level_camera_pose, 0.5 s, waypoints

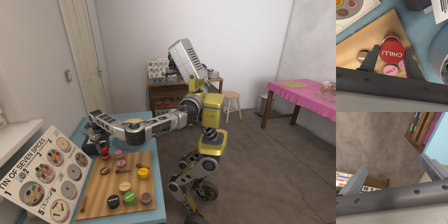R 27 430 1467, 0 100 0, -81 0 -59, 110. L -389 617 823, 0 100 0, 56 0 83, 51. Base. Camera 1508, -2 43 90, 100 4 0
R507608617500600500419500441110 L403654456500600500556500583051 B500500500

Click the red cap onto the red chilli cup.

L403664456500600500556500583034
